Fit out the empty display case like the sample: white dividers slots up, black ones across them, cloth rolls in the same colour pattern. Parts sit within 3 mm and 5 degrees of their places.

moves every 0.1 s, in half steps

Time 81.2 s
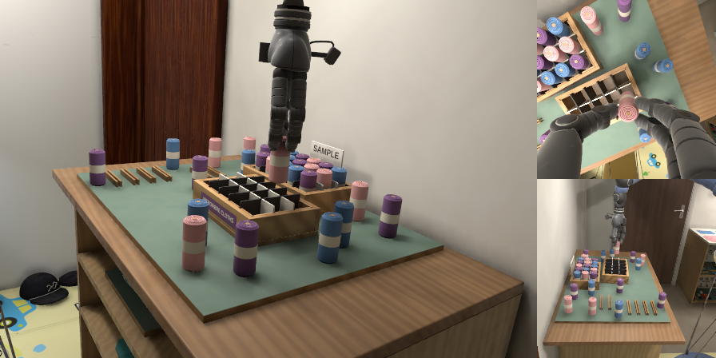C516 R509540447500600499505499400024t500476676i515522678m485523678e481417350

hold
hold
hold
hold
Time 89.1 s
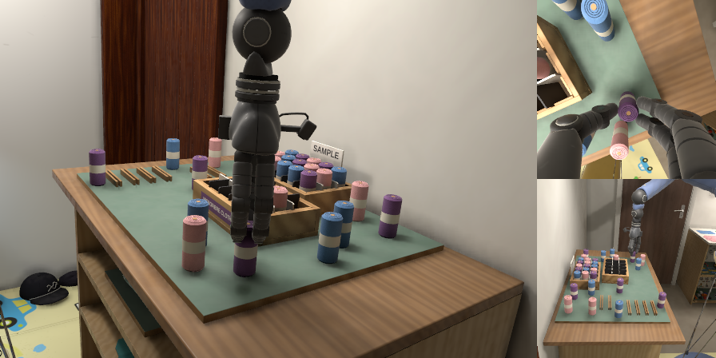C516 R497565408500600499507499400027t500476677i515525678m485525678e469432316

Rt500501500i500495500m500496500
Rt500503499i500498500m500499500
Rt500507497i500496498m500496499
Rt500511496i500494497m500494498
Rt500511496i500493497m500493498
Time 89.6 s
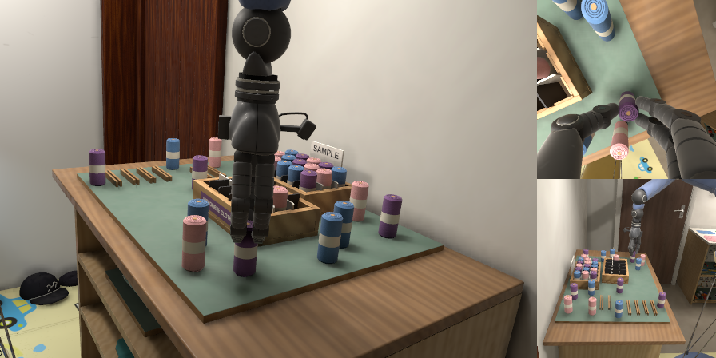C516 R497565408500600499507499400024t500477677i515524678m485525678e469432316

R498498501i500492498
R497480502m500493498
R497460510
R502446533e503464518
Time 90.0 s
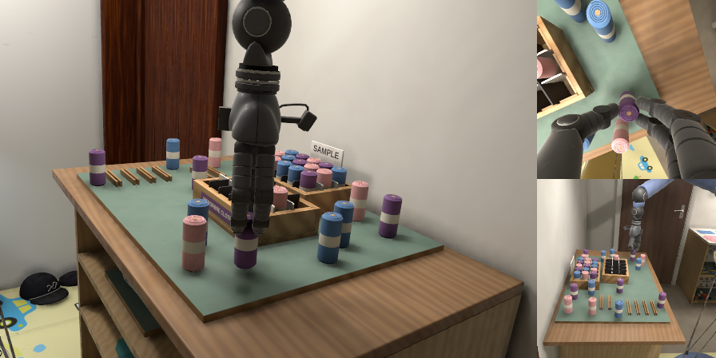C516 R497561409500600500507500400024t500478676i515523678m485525678e468430315

R503440557
R506438574497500500500
R505442580
R505446580e521460564
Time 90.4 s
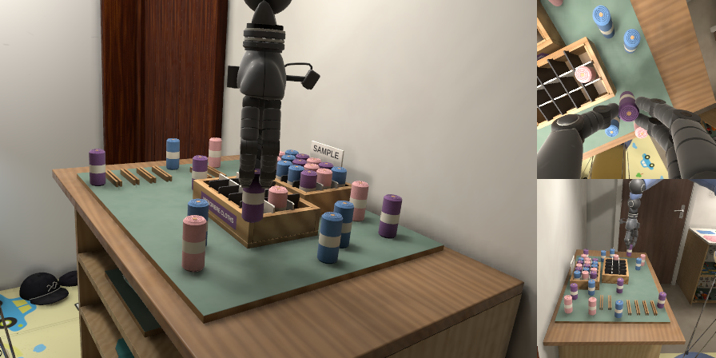C516 R499547424501600499507499400024t500478676i515523678m485525678e473422328

R504450578
R503462574
R504478564
R501502536
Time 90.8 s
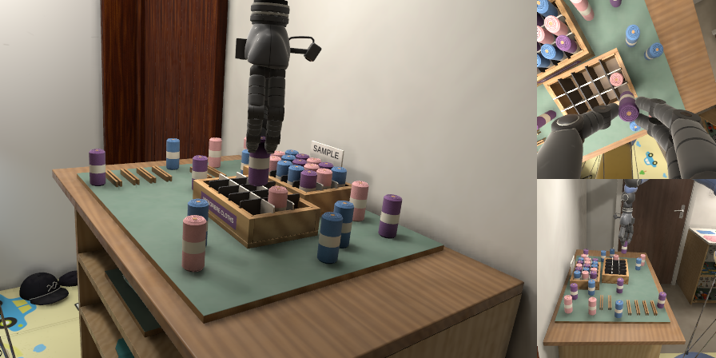C516 R500539440501600499507499400024t500478676i515523678m485525678e478416342

R500518510
R497516500
R497506500
hold
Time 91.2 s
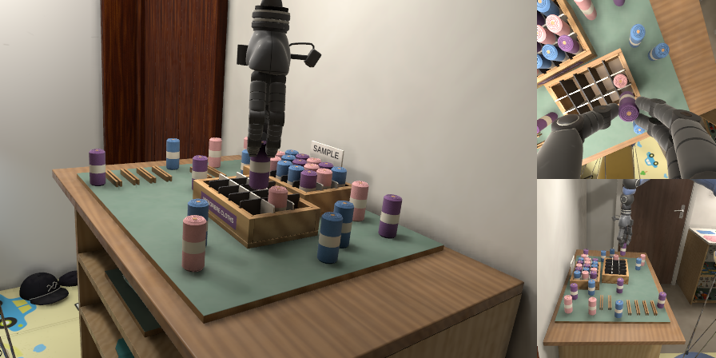C516 R500541441500600499507499400024t500478676i515523678m485525678e479417343

hold
hold
hold
hold
hold
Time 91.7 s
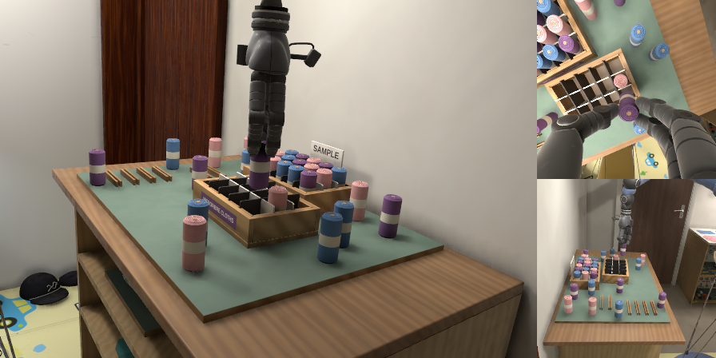C516 R500541441500600499507499400024t500478676i515523678m485525678e479417343

R500508503497500502500
R501516504495500503500
R501526504
R498534501m500492497e506512508
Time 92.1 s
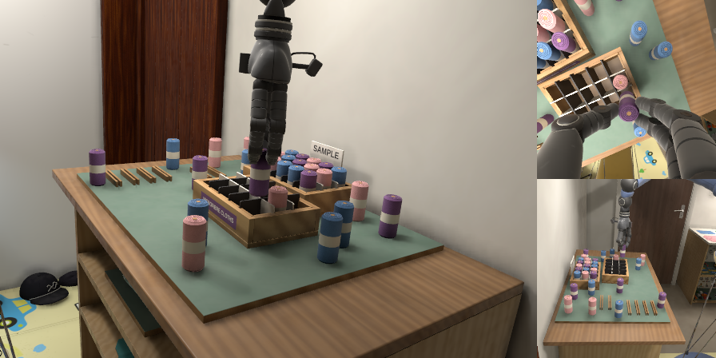C516 R501546442499600497507497400024t500478676i515523678m485525678e481419346

R497544500
R497548500
R497548500
R497544502
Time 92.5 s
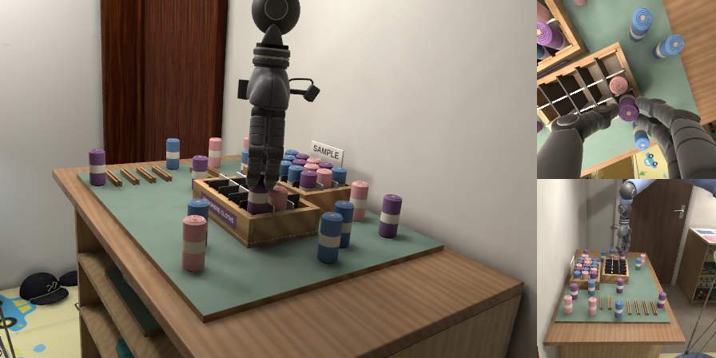C516 R501556441499600497507497400024t500478676i515523678m485524678e483425348

R497534502
R496526501
R498518501
R498514501
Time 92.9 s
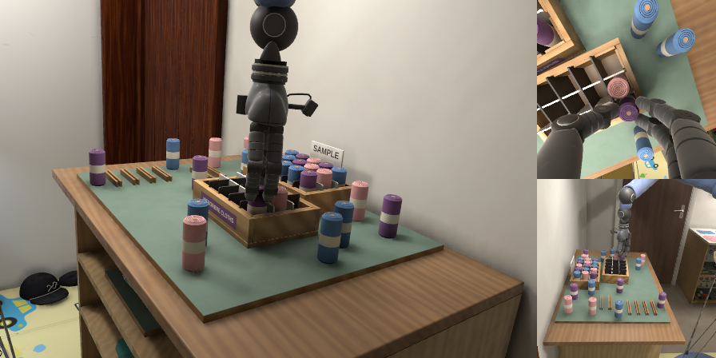C516 R501562441499600497507497400024t500478676i515523678m485524678e484429348

R498510501
R498506501
hold
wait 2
Rt500505499i500496499m500496499
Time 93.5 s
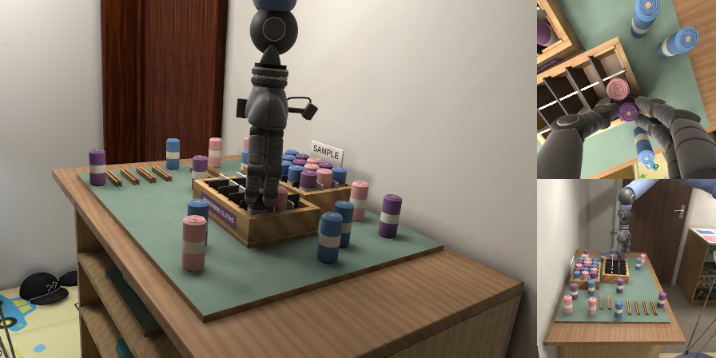C516 R501563441499600497507497400024t500478676i515523678m485524678e484430349

Rt500499500i500499500m500499500
Rt500499500i500502500m500502500
Rt500498500i500503500m500503500
Rt500497500i500504500m500504500
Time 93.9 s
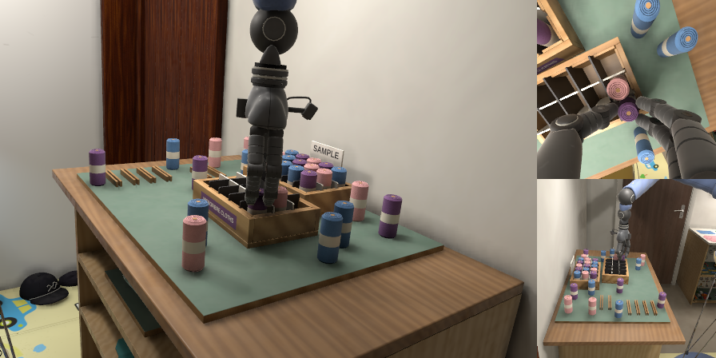C516 R501563441499600497507497400028t500475677i515525678m485526678e484430349

Rt500491500i500508500m500508500
hold
Rm500503500
Ri500501500
